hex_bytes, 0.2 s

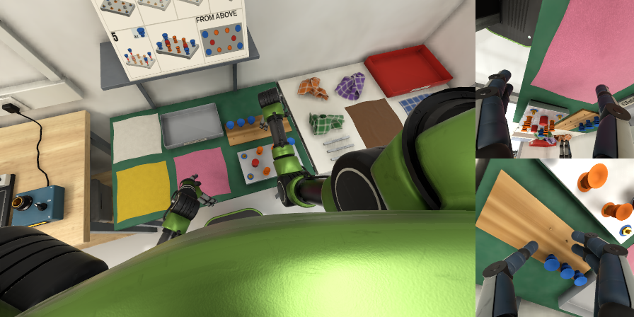R 148 823 512, -4 100 -8, -50 -9 -86, 52, tips 0 -35 145, 12 34 147, -12 34 147. L -149 848 182, 28 94 20, -58 0 82, 126, tips 0 75 145, 12 -74 147, -12 -74 147. Base. Head -15 69. Camera 1730, 0 93 36, 100 0 0

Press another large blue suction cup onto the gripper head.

6D37D98017EE81C6C2960800800800800800800800800800800800800800800800000800800800800800800800800800800800800800800
